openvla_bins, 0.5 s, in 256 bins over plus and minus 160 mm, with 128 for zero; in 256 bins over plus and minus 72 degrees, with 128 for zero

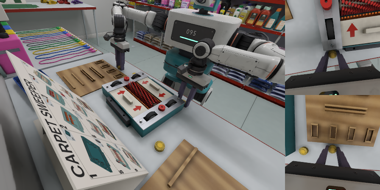R -142 -180 831, -9 76 65, -65 -53 54, 34. L 195 33 626, -8 76 64, -65 -53 55, 34. Base. Camera 428, 8 -76 -65

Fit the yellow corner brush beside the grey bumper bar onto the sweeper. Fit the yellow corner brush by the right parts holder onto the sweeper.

132 92 93 128 128 128 0 131 105 108 128 128 128 0 128 128 128
